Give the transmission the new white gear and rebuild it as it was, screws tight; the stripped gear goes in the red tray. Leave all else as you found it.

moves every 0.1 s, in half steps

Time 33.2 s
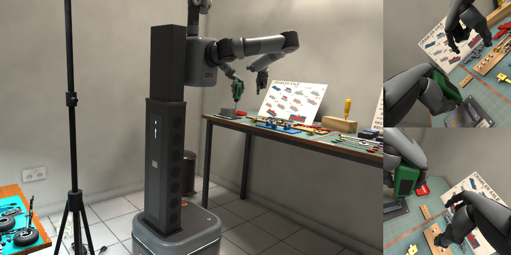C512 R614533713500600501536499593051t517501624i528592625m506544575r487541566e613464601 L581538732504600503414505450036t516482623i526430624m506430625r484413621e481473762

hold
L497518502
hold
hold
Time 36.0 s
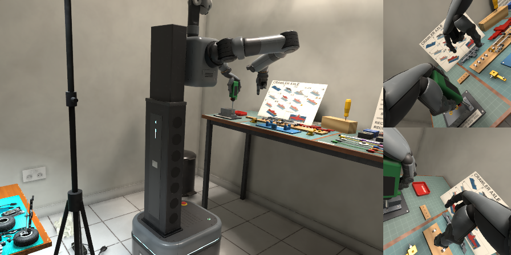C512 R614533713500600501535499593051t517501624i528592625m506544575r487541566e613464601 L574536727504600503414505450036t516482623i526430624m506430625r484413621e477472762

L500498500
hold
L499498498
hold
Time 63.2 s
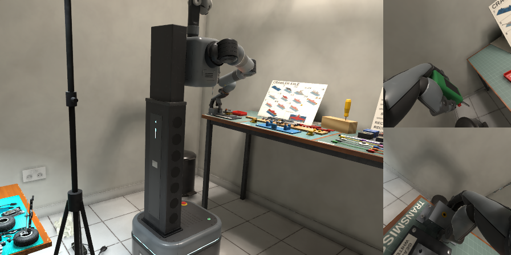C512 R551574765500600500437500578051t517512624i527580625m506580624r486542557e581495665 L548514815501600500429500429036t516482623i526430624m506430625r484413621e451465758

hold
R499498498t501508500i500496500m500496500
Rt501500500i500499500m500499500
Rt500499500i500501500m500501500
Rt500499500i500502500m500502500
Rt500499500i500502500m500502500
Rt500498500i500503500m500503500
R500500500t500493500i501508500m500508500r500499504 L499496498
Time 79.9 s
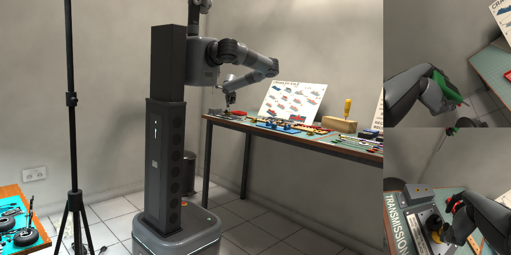C512 R569565743503600507532492594012t517526608i526566609m506544575r487540566e605495638 L548514815501600500429500429036t516482623i526430624m506430625r484413621e451465758

R483540508e486524514
R500540497e493518503
R502532496
R500516497
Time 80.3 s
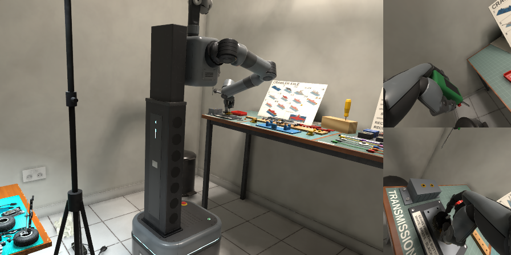C512 R569573743503600507532492594012t517526608i526566609m506544575r487540566e602499640 L548514815501600500429500429036t516482623i526430624m506430625r484413621e451465758

L499498498
hold
R500500500
Rt501502500i500498500 L499496498
Rt500505500i499495500
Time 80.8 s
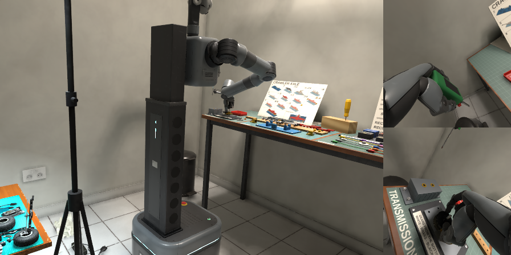C512 R569573743503600508532492594012t517527608i526566609m506544575r487540566e602500640 L548514815501600500429500429036t516482623i526430624m506430625r484413621e451465758

hold
Rt500503500i500495500
Rt500498500i499495500 L500498500
R502502499t500496500i499495500
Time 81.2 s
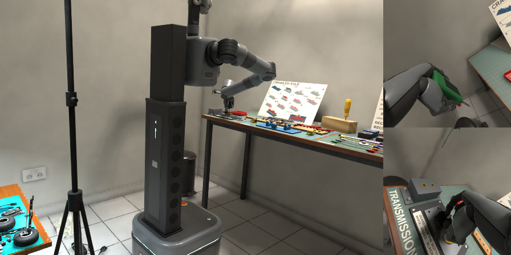C512 R568573743503600508532492594005t517530608i525559609m506544575r487540566e602500640 L548514815501600500429500429036t516482623i526430624m506430625r484413621e451465758

Ri499495500
Rt501500500i500499500
R500500497t501503499i500498498m500500499r500500499 L500496497
Rt501506499i500496497m500500497r500500497
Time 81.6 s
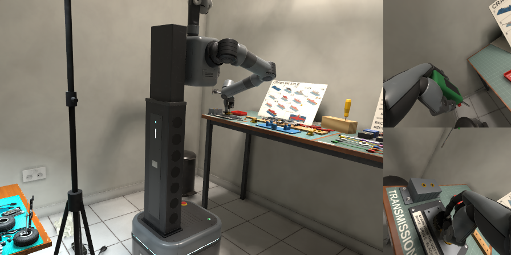C512 R569573743503600507532492594005t518529607i525557609m506544574r487540566e602500640 L548514815501600500429500429036t516482623i526430624m506430625r484413621e451465758

Rt500506498
Rt500506498i499494497m500500497r500500497
R500494497m500500497r500500497
R500482497t501505499i499493497m500500497r500500497
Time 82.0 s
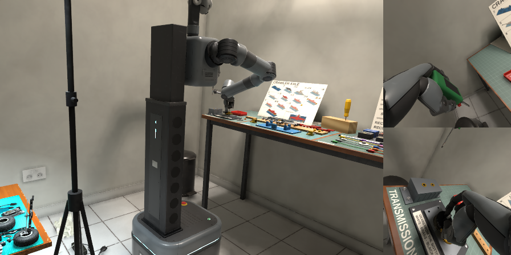C512 R569573743503600507532492594002t517532606i525557609m506544570r487540562e602500640 L548514815501600500429500429036t516482623i526430624m506430625r484413621e451465758

R502468499m500500497r500500497
R502450499m500500497r500500497 L500496497
R502440499500498500500
R515454503500486500500m500500497r500501498e515458493
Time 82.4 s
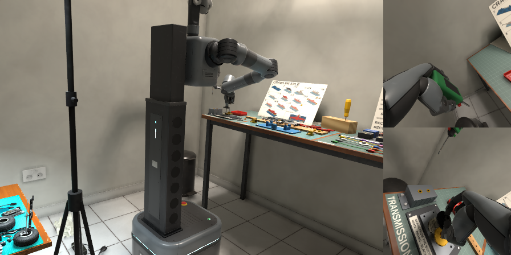C512 R569564743503600508532492594002t517531607i525556609m506544567r487540559e604495639 L548514815501600500429500429036t516482623i526430624m506430625r484413621e451465758

R535476508500474500500
R551504513500466500500
R558526515498464501500m500501498r500501499
R561542515498464501500
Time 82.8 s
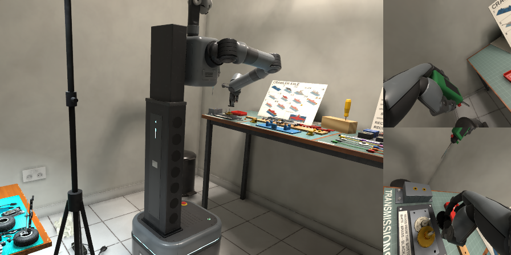C512 R579563746501600507510493599002t517531607i525556609m506544564r487542557e607488637 L548514815501600500429500429036t516482623i526430624m506430625r484413621e451465758

R557550516501464502500 L497498500
R550560514501466502500
R543568512500468500500e468464562
R529554507502478499500
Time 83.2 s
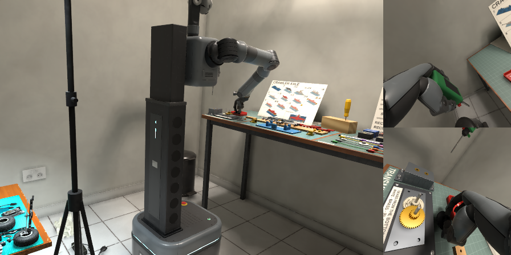C512 R589576749498600507484493598002t517531607i525556609m506545563r487542557e603484645 L548514815500600500429500429036t516482623i526430624m506430625r484413621e451465758

R517534505 L500496500
R502522499
hold
R500502497 L502496496
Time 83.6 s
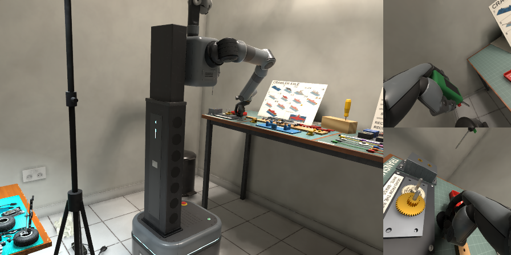C512 R591581749499600508481492598002t517531607i525556609m506545563r487542557e600484649 L548514815501600500429500429036t516482623i526430624m506430625r484413621e451465758

hold
Ri500495497r500501500
R499500498t501502499i500498499
Rt500499500i500501500r500499500
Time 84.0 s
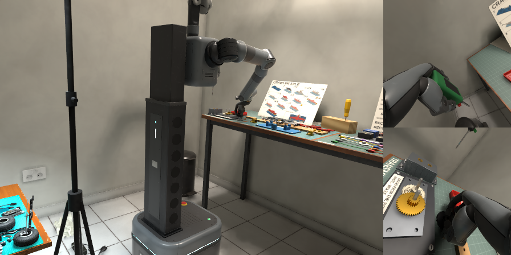C512 R591581749499600508481492598003t517531607i525556609m506545563r486543557e600484649 L548514815501600500429500429036t516482623i526430624m506430625r484413621e451465758

Ri500501500r500499500
Rt500498500i500502500
R500498500t500497500i500502500
R500496500t500495501i500505500m500500501
